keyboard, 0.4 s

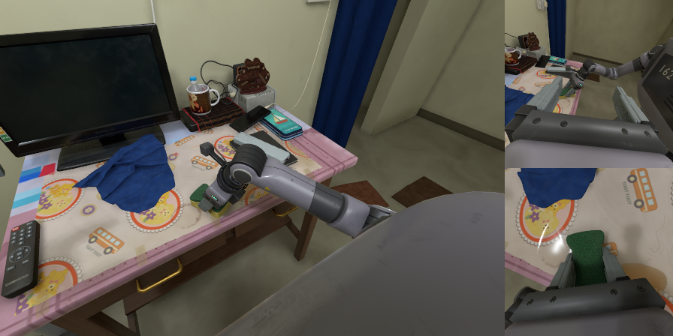R -111 447 371, -49 83 27, 48 -1 88, 49. L -280 167 143, 81 19 56, 57 -2 -82, 94. Camera 469, 0 67 74, 100 0 0

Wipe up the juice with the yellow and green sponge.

R> d51 r1 w32 e14 x2
